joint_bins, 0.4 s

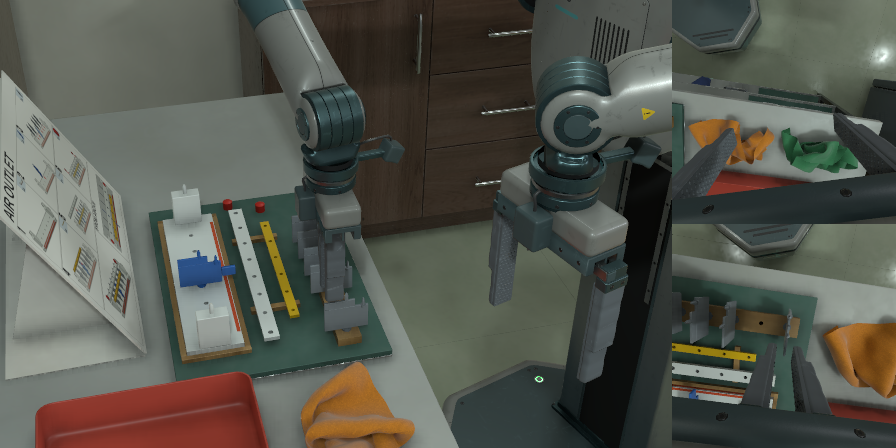R joints 103 12 -113 100 -80 68 -79, 561 12 108, 0 0 -100, 30 95 0, 20. L joints -34 129 33 113 117 -72 41, 521 374 278, 0 0 -100, 0 100 0, 128. Torso joints 712. Base. Camera 1111 943 958, -42 -71 -57, -86 52 0

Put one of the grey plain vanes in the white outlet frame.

127 127 127 127 127 127 128 40 128 128 128 128 128 128 128 255 128 128 128 128
